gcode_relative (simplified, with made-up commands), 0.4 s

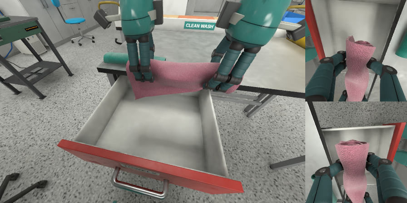R 412 -76 886, 0 10 -100, -100 0 0, 20, tips 0 -24 146, 12 14 147, -12 14 147. L 413 78 886, 0 -11 -99, 100 0 0, 21, tips 0 23 146, 12 -15 146, -12 -15 147. Base. Head 12 48. Camera 185 17 1038, 66 14 -74, 21 -98 0

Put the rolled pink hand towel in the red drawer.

T1 G91 G1 X0.0 Y0.0 Z0.0 A0.0 B0.0 C0.0 S19.2
T2 G91 G1 X0.0 Y0.0 Z0.0 A0.0 B0.0 C0.0 S18.9
M100 (base) 4.1 50.7 0.0
